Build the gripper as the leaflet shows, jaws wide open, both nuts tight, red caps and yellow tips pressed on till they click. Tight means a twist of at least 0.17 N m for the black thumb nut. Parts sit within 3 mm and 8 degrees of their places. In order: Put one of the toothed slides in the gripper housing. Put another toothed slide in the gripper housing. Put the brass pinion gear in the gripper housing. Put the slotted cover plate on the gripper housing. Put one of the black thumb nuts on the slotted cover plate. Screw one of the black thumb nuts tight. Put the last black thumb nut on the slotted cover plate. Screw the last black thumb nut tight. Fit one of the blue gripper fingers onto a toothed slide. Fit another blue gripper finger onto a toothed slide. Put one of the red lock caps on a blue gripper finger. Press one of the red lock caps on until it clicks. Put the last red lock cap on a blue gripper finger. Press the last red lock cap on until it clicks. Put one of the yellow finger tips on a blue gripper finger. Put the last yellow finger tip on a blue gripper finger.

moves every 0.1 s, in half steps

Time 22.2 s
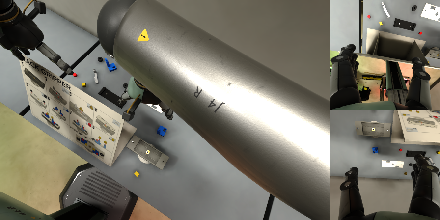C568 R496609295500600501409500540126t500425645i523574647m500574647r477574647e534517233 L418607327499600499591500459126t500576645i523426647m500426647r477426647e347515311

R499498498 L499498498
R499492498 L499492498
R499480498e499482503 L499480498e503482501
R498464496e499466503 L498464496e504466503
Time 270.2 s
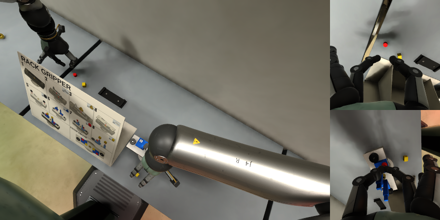C568 R505654258500600500428500431000t500491644i523588640m500504644r477589639e567549237 L405656360499600492599500484019t500519645i523398629m500482646r477398629e353551327

R503520498t500511496i500493504r500493504
R502500499i500493503m500486495r500493504
Ri500494503r500494503
hold
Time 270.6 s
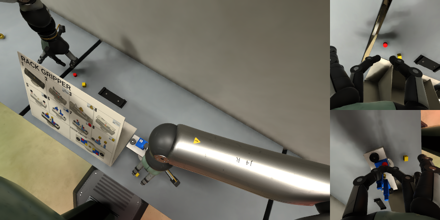C568 R505654258500600499427499431000t500492644i523579644m500505645r477580644e567549237 L405656360499600492599500484019t500519645i523398629m500482646r477398629e353551327

Rr500497501
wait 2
Ri500499500m500485493
R502502496t500509496m500486494
R502496496t500503497i500506497m500494496r500507497
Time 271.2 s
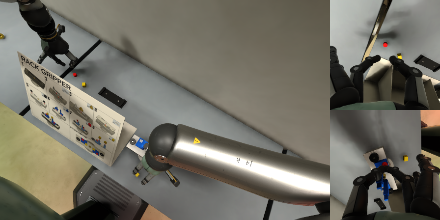C568 R505654258500600500428500431000t500492644i523578645m500504645r477578645e567549237 L405656360499600492599500484019t500519645i523398629m500482646r477398629e353551327

R502492496t500491499i500514492m500509500r500514492
R502488496t500483500i500519489m500519501r500518489
R500486497502500499500t500483501i500515490m500519502r500514491
R500490497t500488501i500511492r500510493
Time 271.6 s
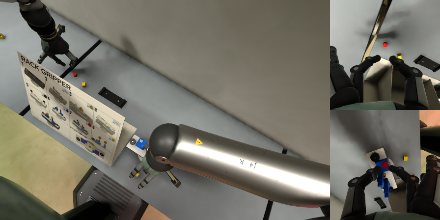C568 R505651258500600500427500431022t500480644i523595635m500519646r477595635e567548236 L405656360499600492599500484019t500519645i523398629m500482646r477398629e352551327

Ri500508494m500505501r500508494
Rt500498500m500501500
hold
R503496498 L500502497t500503500m500498500
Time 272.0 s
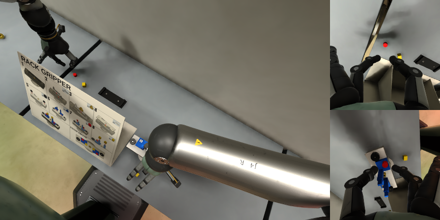C568 R505651258500600500427500431032t500474645i523603629m500524647r477603629e567547236 L405656360499600492599500484019t500519645i523398629m500482646r477398629e352551327

R512478493t500501500m500499500 L500522497t500505500m500495500
R529462489 L500540497t500505500
R566466479 L500544497
R598480468 L502536496500500500500
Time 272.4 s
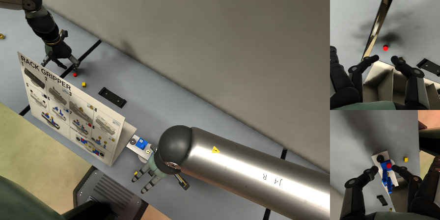C568 R513645256500600500427500431030t500475645i523603629m500523647r477603629e572543226 L405664360499600491599500484028t500524645i523398629m500478646r477398629e355554328

R613490462e545498362 L502520496
R616492459e531502363 L503504498
R616494462500502500500e519508370
R613494464
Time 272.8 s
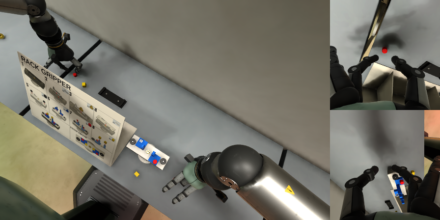C568 R538643248499600500427500432030t500475645i523603629m500523647r477603629e580544195 L406667360499600491599500484029t500524645i523398629m500477646r477398629e356555329

R613494464
R614494463
R613494464
R605494468
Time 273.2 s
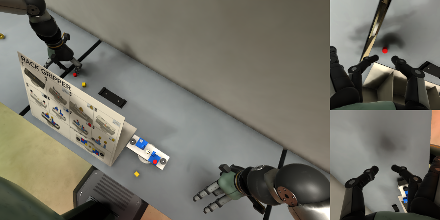C568 R563642241499600500427499432030t500475645i523603629m500523647r477603629e579549173 L406667360499600491599500484029t500524645i523398629m500477646r477398629e356555329

R580496474
R551498482
R524498492
hold
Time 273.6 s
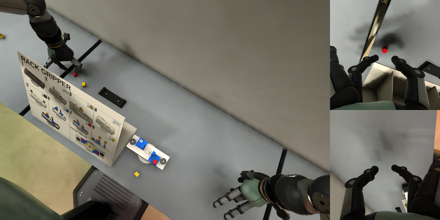C568 R576642237499600500427500432030t500475645i523603629m500523647r477603629e578551167 L406666360499600491599500484029t500524645i523398629m500477646r477398629e356555329

R499498498
hold
hold
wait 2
L497498500
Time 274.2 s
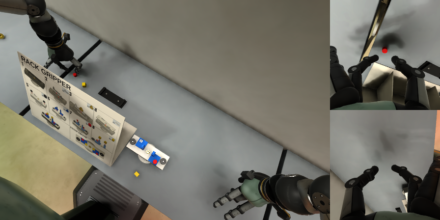C568 R576642237500600500427500432030t500475645i523603629m500523647r477603629e578551167 L406667360499600491599500484029t500524645i523398629m500477646r477398629e356555329

hold
hold
hold
L497516500
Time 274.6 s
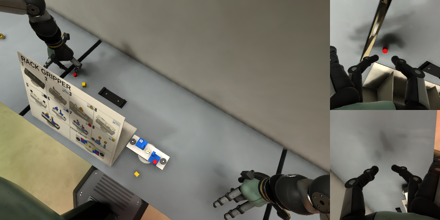C568 R576642237500600500427500432030t500475645i523603629m500523647r477603629e578551167 L406666360499600491599500484029t500524645i523398629m500477646r477398629e356555329

L497530500
L497536500e511526505
Re500494503 L497532500e510530503
L497522500
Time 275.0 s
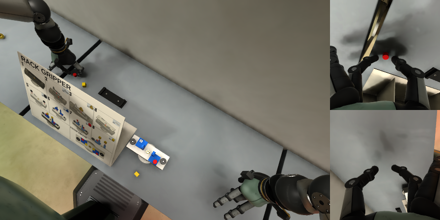C568 R576642237500600500427500432030t500475645i523603629m500523647r477603629e578551167 L405674360499600491599500484029t500524645i523398629m500477646r477398629e357560330

L499512498
hold
hold
hold
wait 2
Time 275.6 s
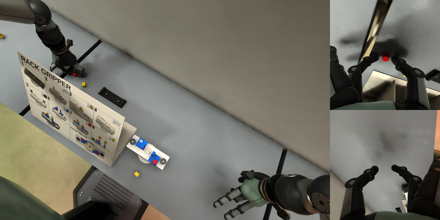C568 R576642237500600500427500432030t500475645i523603629m500523647r477603629e578550167 L405676360499600491599500484029t500524645i523398629m500477646r477398629e357561330

L500500500t500497500m500503500
L503500500t500495500m500504500
Lm500504500
Lt500496500m500504500
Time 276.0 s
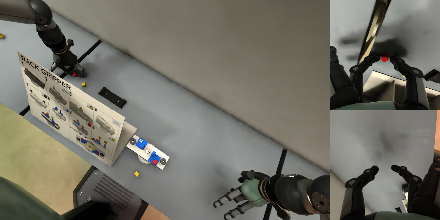C568 R576642237500600500427500432030t500475645i523603629m500523647r477603629e578550167 L406676361499600491599500484022t500521645i523398629m500481646r477398629e358561330

Lt500495500m500504500
Lm500504500
Lt500495500m500504500
Lt500495500m500504500
Lt500495500m500505500
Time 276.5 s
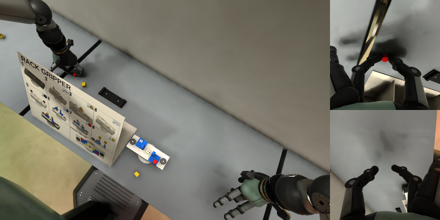C568 R576642237500600500427500432030t500475645i523603629m500523647r477603629e578550167 L406675361499600491599500484013t500516645i523398629m500485647r477398629e358561330

Lt500495498i500501501m500508497r500501501
Lt500486493i500503503m500522489r500505504
Lt500478488i500505504m500534479r500506505
L500496497t500476487i500506505m500535478r500506505
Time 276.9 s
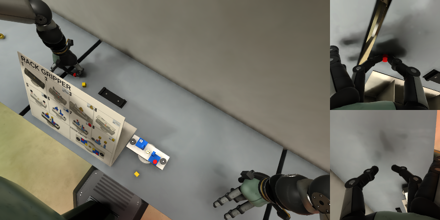C568 R576642237500600500427500432030t500475645i523603629m500523647r477603629e578550167 L406675361499600491599500484008t500514644i523401632m500488645r477402633e358561330

L507478492500504500500i500506505m500535479r500506505
L522460486500512500500i500506505r500507505
L555458470502526499500i500507505r500507505
L586466452503538498500i500507504r500507504
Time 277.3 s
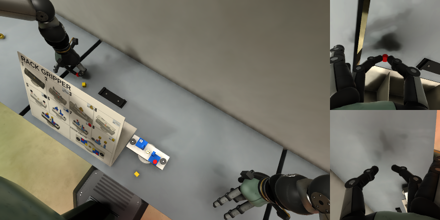C568 R576642237500600500427500432030t500475645i523603629m500523647r477603629e578550167 L414668356498600492595499470008t500514644i523409638m500488646r477410639e359558331

L600472444502544499500i500507504r500507504
L605476443500548497500i500507504r500507504e575486522
L603480444502550499500i500507504r500507504e585486522
L600480444502548499500i500507504e590484518
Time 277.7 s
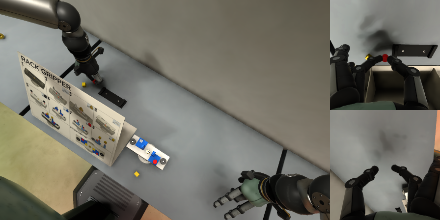C568 R576642237500600500427500432030t500475645i523603629m500523647r477603629e578550167 L434664346497600495581499442008t500514644i523416642m500488646r477417643e374555335

L601480441502548499500i500506503e592486514
L602480443502548499500
L603478441502548499500
L603478444502548499500
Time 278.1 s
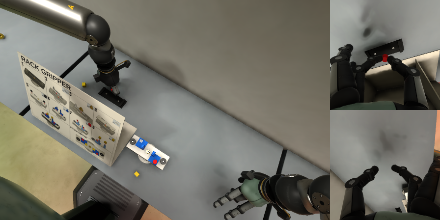C568 R576642237500600500427500432030t500475645i523603629m500523647r477603629e578550167 L460659332496600497551500414008t500514644i523422645m500488646r477420645e395552337

L600480444500548500500
L600478444500548500500
L600478444502548499500
L602478443502548499500
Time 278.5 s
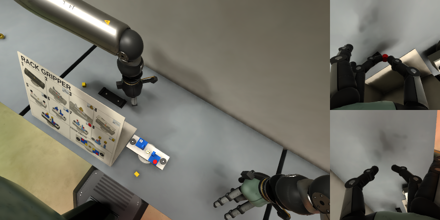C568 R576642237500600500427500432030t500475645i523603629m500523647r477603629e578550167 L482655320495600500517500401008t500514644i523422645m500488646r477420645e418550334

L597478439501550502500
L591476431501554502500
L573474417501560502500e594458439
L547472406501564502500e578446438
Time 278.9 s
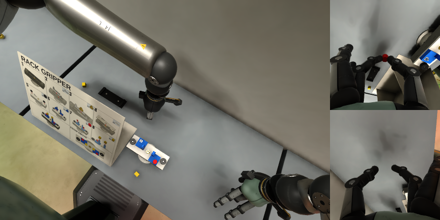C568 R577642237500600500427500432030t500475645i523603629m500523647r477603629e578550167 L501650304494600503474501403008t500514644i523422645m500488646r477420645e440544323

L506472396501562502500e548458455
L466476393500556503500e523470473
L443484403500550503500e513474481
L442492414500544503500e514482482
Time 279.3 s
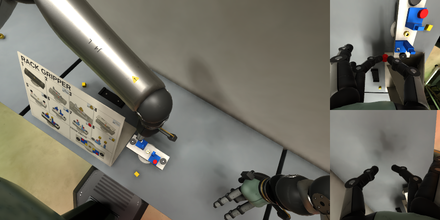C568 R576642237500600500427500432030t500475645i523603629m500523647r477603629e578550168 L494646282494600506437501422008t500514644i523422645m500488646r477420645e447536315

L459508441500528503500e517502485
L479520468498514501500
L492516489498506501500
L496506498
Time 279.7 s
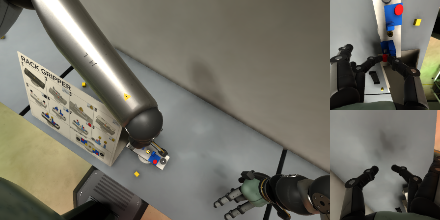C568 R577642237500600500427500432030t500475645i523603629m500523647r477603629e578550168 L491649276493600506429500430008t500514644i523422645m500488646r477420645e449537314

hold
hold
hold
L497498500
L496498501
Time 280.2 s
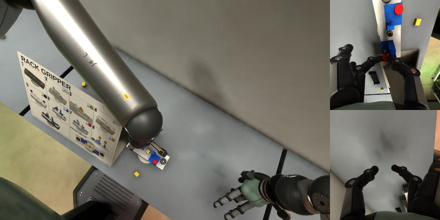C568 R576642237500600500427500432030t500475645i523603629m500523647r477603629e578550167 L491649276493600506429500429008t500514644i523422645m500488646r477420645e449537314

hold
hold
hold
L496512501
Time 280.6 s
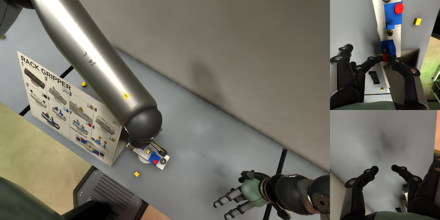C568 R576642237500600500427500432030t500475645i523603629m500523647r477603629e578550168 L490649276493600506429500429008t500514644i523422645m500488646r477420645e449537314

L496524501
L496520498
L496512498
L497506500502500499500
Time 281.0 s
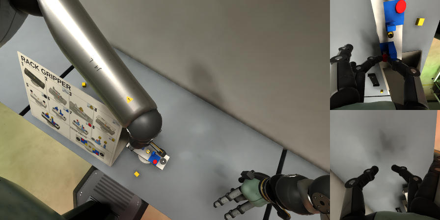C568 R576642237500600500427500432030t500475645i523603629m500523647r477603629e578550168 L490654276493600506429500429008t500514644i523422645m500488646r477420645e450540314

L497500500
hold
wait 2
L497500500
L496502498
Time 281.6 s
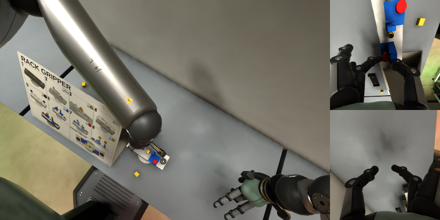C568 R576642237500600500427500432030t500475645i523603629m500523647r477603629e578550168 L490653276494600507429500429008t500514644i523422645m500488646r477420645e450540314

L496504498
L496504498
L497506500
L497508500
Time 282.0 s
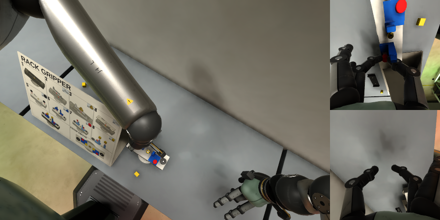C568 R576642237500600500427500432030t500475645i523603629m500523647r477603629e578550168 L490654276494600507429500429008t500514644i523422645m500488646r477420645e451540314

L497510500
L497498500
hold
hold
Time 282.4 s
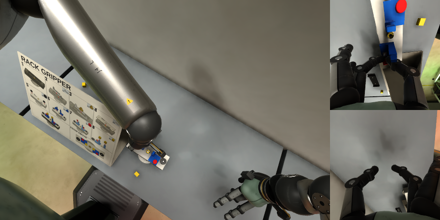C568 R576642237500600500427500432030t500475645i523603629m500523647r477603629e578550168 L490654276494600507429500429000t500509642i523422645m500497642r477420645e450540314

Lt500482490m500525484
hold
hold
Li500501500
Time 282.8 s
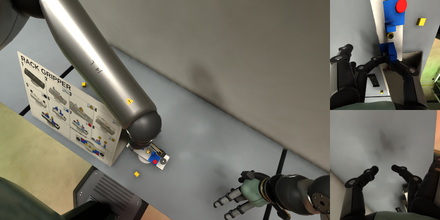C568 R576642237500600500427500432030t500475645i523603629m500523647r477603629e578550167 L490654276494600507429500429000t500508642i523422645m500497642r477420645e450540314

Lt500507503i500476484m500492505r500477484
Lt500504503m500495505
Lr500482487
Lm500501501
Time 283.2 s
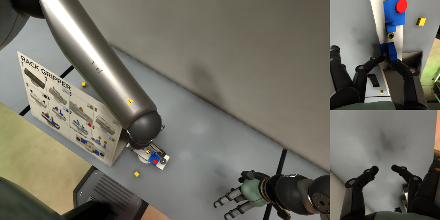C568 R576642237500600500427500432030t500475645i523603629m500523647r477603629e578550168 L490654276494600507429500429002t500512644i523400631m500492647r477399631e450540314

Lt500498501
L498490501t500504500m500493500
L500476503t500508500m500489500
L507468517501500502500t500511500m500486500
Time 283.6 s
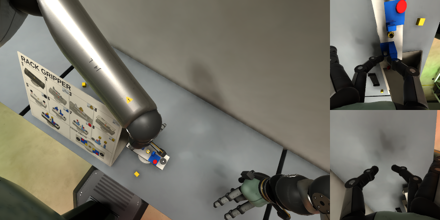C568 R576642237500600500427500432030t500475645i523603629m500523647r477603629e578550168 L490652277494600507429500429009t500515645i523398629m500488647r477397629e450539314

L517472537504498505500t500512500m500487500e506460481
L521482556507496510500t500511500m500489500e523438453
L521492569512496513500t500512500m500489500e536434431
L508506568515494514500t500512500m500489500e538464437
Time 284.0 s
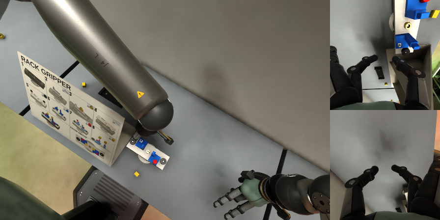C568 R576642237500600500427500432030t500475645i523603629m500523647r477603629e578550168 L494649288486598512431499428036t500528645i523398629m500474647r477397629e454527305

L485522563517490517500t500512500m500488500e536506458
L465536553517486520500t500512500m500488500e530538483
L453544544516486518500t500512500m500488500e525556497
L449546532515490517500t500513500m500488500e518562504
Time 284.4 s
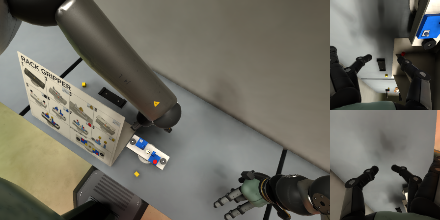C568 R576642237500600500427500432030t500475645i523603629m500523647r477603629e578550168 L488656300471593521438499421063t500541645i523398629m500459647r477397629e460533301

L451542521513492515500t500513500m500489500e512562509
L452538513511494512500t500513500m500489500e505554511
L459534508508496507500t500513500m500489500e497548517
L464530502505496504500t500512500m500488500e495540516
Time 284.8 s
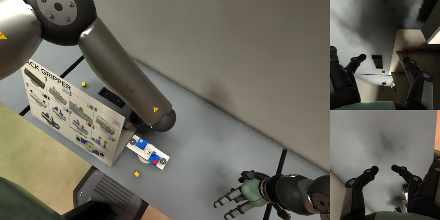C568 R576642237500600500427500432030t500475645i523603629m500523647r477603629e578550167 L479664304462589526442499419092t500555645i523398629m500446647r477397629e461544304

L467526499504498502500t500512500m500488500e497530510
L474518499t500512500m500489500
L487508499501500502500t500508500m500492499
L496500498t500507499
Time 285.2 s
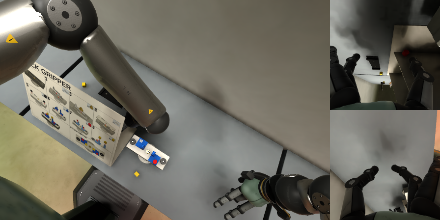C568 R576642237500600500427500432030t500475645i523603629m500523647r477603629e578550167 L474669304460588528443500418119t500569645i523398629m500432647r477397629e460548305

Lt500504500
Lt500502500m500499500
hold
L496500498
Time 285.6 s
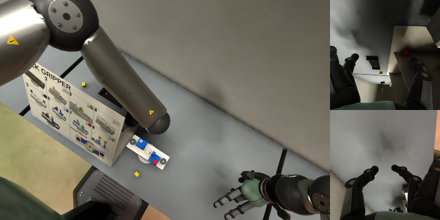C568 R576642237500600500427500432030t500475645i523603629m500523647r477603629e578550167 L474669304460587528443500418125t500572645i523398629m500430646r477397629e460549305

L493504498
L492508496
L492508496
L490508497
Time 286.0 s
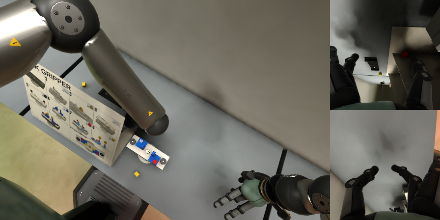C568 R576642237500600500427500432030t500475645i523603629m500523647r477603629e578550167 L473670303460587527443500418125t500572645i523398629m500430646r477397629e460550305

L490508497
L493508498
L494508499
L494510499
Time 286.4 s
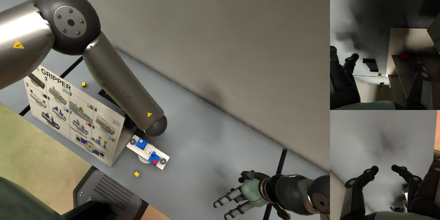C568 R576642237500600500427500432030t500475645i523603629m500523647r477603629e578550167 L472672303460587528443500418125t500572645i523398629m500430646r477397629e460551305

L494510499
L496510501
L496508501
L497504500
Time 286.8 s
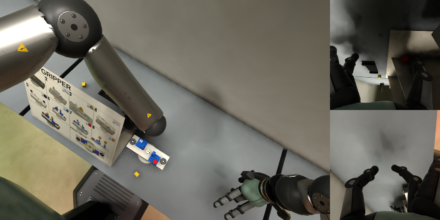C568 R576642237500600500427500432030t500475645i523603629m500523647r477603629e578550167 L472675303460587527443500418125t500572645i523398629m500430646r477397629e460553305

hold
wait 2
Lt500496500m500504500
L497500500500500497500t500493500m500507500
Lt500490500m500510500
